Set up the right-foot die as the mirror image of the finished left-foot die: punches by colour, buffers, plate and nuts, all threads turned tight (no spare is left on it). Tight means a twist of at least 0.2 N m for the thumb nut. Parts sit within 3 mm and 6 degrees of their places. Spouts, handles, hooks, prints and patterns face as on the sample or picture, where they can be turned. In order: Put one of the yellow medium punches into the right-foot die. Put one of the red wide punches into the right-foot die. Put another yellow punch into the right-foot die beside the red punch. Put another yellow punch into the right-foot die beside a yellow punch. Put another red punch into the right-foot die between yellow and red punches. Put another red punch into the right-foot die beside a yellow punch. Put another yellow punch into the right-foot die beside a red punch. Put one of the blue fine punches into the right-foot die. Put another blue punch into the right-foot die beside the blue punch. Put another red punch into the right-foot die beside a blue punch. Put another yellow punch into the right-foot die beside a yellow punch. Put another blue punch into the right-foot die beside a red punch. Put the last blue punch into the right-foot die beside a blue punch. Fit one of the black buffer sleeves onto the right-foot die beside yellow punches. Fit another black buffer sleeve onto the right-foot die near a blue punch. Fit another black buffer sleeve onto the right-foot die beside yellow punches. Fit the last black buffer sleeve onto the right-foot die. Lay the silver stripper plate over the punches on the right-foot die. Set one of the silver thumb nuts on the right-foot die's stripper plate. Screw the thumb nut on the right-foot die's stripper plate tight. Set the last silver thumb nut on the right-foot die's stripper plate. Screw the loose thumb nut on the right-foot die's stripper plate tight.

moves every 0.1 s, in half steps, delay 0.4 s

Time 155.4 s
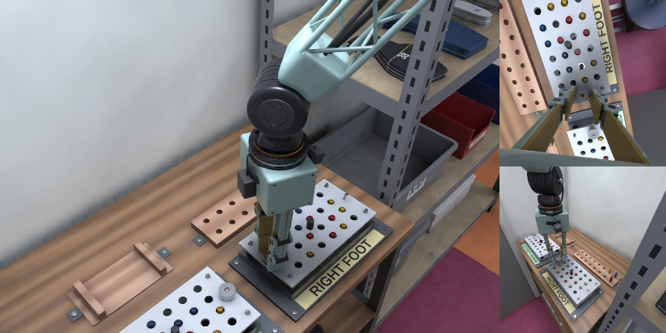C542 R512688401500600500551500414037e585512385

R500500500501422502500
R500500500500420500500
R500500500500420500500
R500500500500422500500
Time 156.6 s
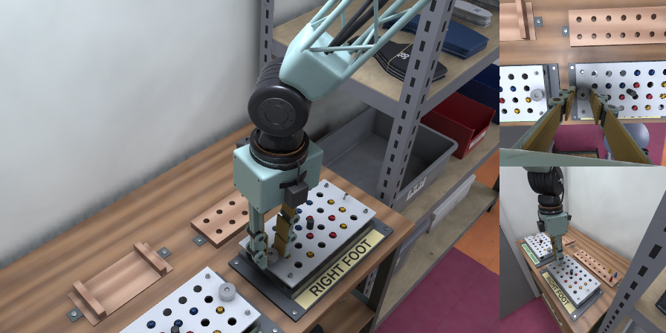C542 R512688401499600500567501574037e585512385

hold
hold
R500500500500500500488
hold
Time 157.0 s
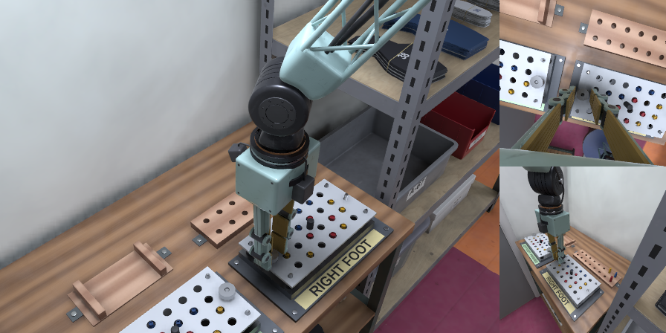C542 R512688401499600500561501579037e585512385

hold
hold
hold
R500500500500500500494
hold
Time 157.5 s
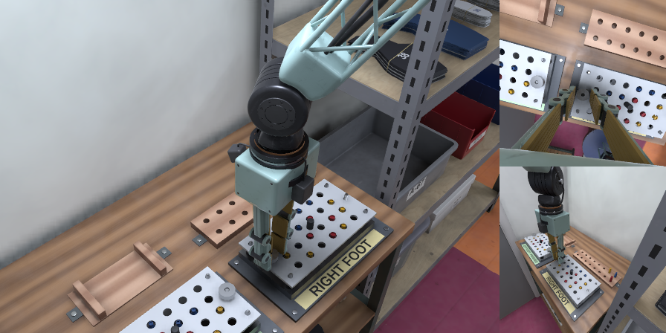C542 R512688401500600500561501579029e585512385

hold
R500500500500510500500
R500500500500524500500
R500500500500544500500
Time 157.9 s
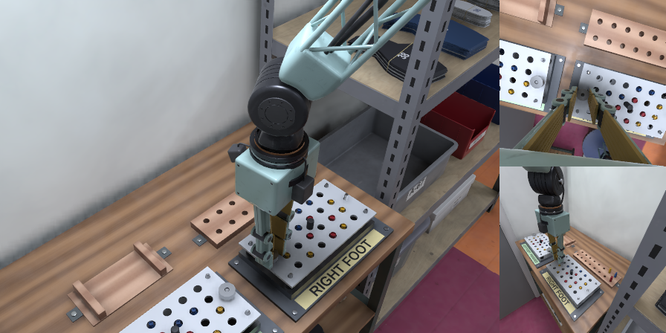C542 R512688401499600499561501579028e585512385

R500500500500564500500
R500500500500578500500
R500500500500580500500
R500500500500580500500
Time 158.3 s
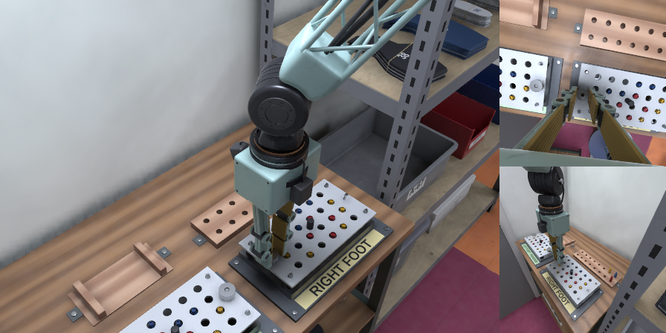C542 R512688401499600500579501562028e585512385

R500500500500580500500
R500500500500580500500
R500500500500570500500
R500500500500548500500
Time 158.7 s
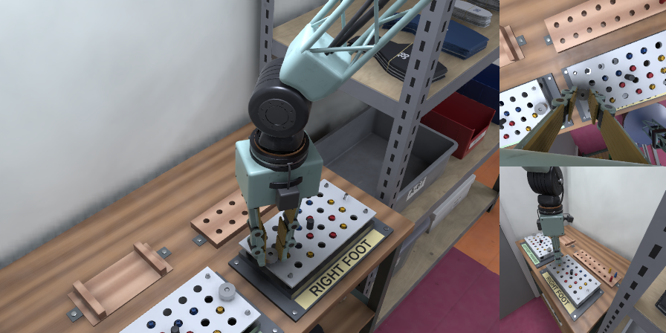C542 R512688401499600500600501507028e585512385

R500500500500532500500
R501500502500526500500
R501500502500526500500
R501500502500526500500
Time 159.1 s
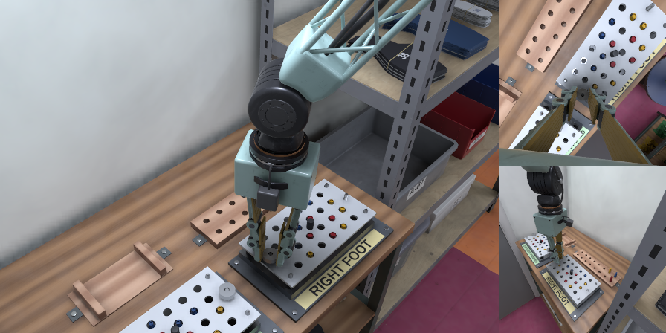C542 R512688401499600500593501463028e585512385

R500500500500528500500
R502500499500536500500
R500500500500554500500
R501500502500572500500
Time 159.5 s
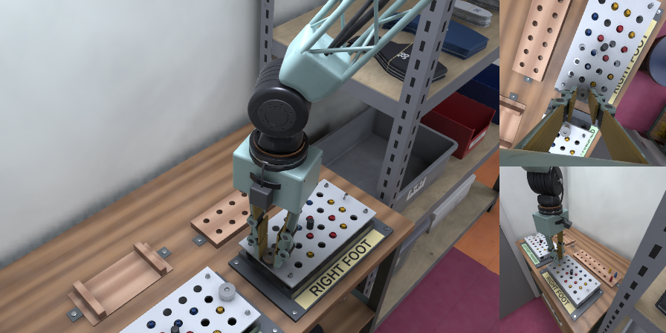C542 R512688401500600500584501445028e585512385

R501500502500580500500
R503500500500582500500
R502500499500582500500
R503500500500582500500
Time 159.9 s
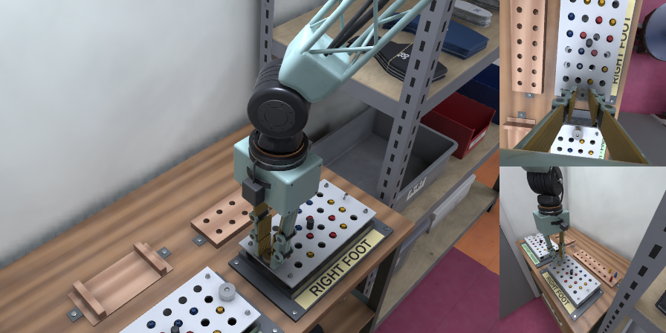C542 R512688401500600501558501419028e585512385

R503500500500582500500
R503500500500582500500
R502500499500584500500
R502498499500584500500
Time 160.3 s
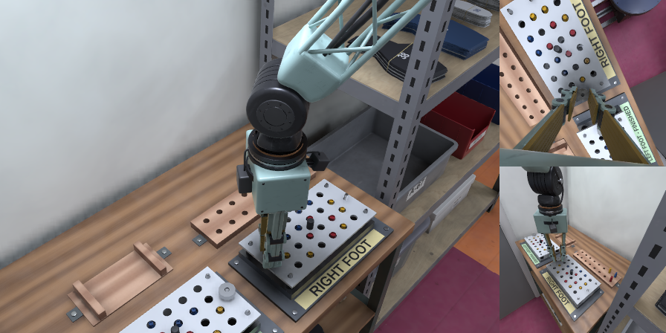C542 R511688401500600501500501400028e585512385

R502498499500582500500
R502498499500582500500
R502498499500582500500
R502498499500584500500
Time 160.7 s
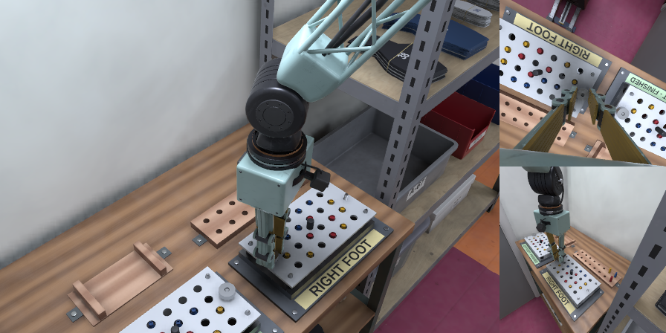C542 R512688401500600500436501423028e585512385

R502498499500584500500
R502498499500582500500
R502498499500582500500
R500498497500582500500
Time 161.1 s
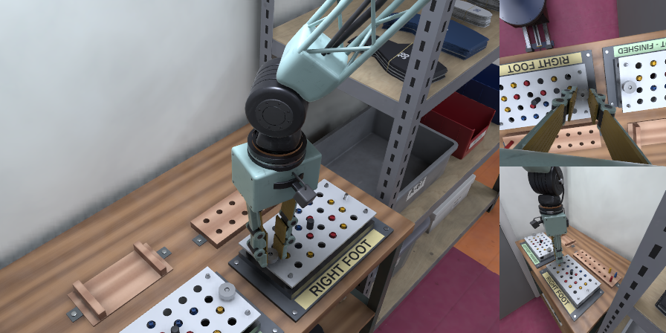C542 R512688401500600500405501467028e585512385

R500498497500584500500
R500498497500584500500
R500498497500582500500
R500498497500582500500
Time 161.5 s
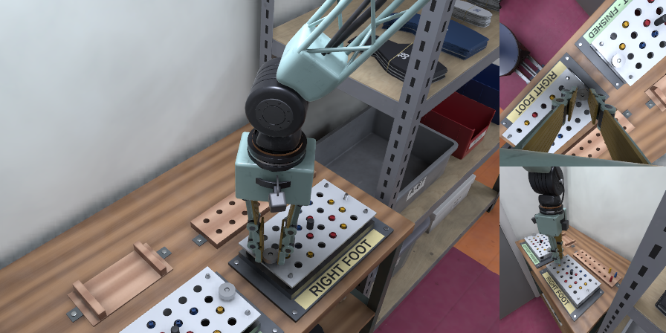C542 R512688402501600500404501528028e585512385

R500498497500584500500
R500498497500584500500
R499498498500578500500
R499498498500550500500
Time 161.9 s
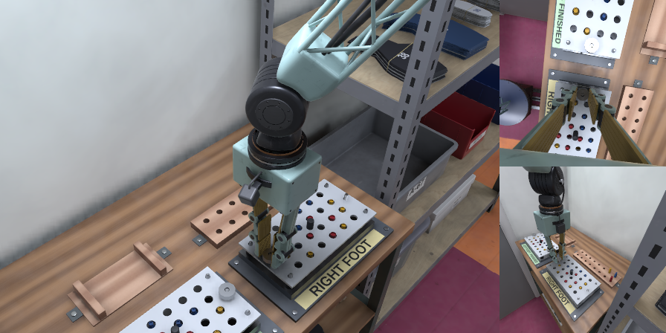C542 R512688401500600500445500584028e585512385

R499498498500520500500
hold
hold
R499498498500498500510
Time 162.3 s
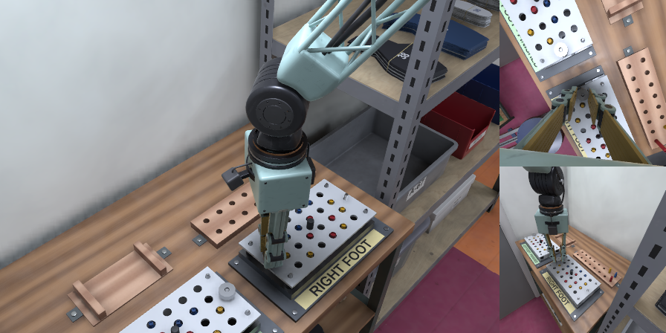C542 R512688401500600500487500599028e585512385

R499498498500498500509
hold
hold
R500500500500498500500
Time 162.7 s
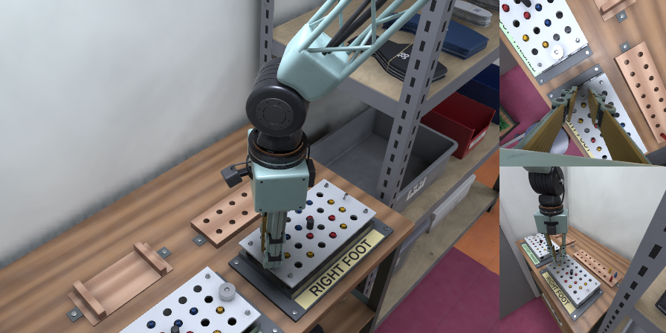C542 R512688401500600500489501599032e585512385

R500500500500486500500
R500502500500470500500
R500502500500446500500
R500502500500428500500
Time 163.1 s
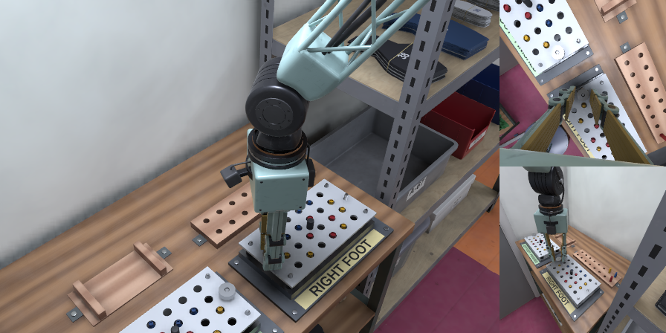C542 R512688401500600500488500599037e585512385

R500500500500418500500
R500500500500416500500
R500500500500418500500
R500500500500418500500
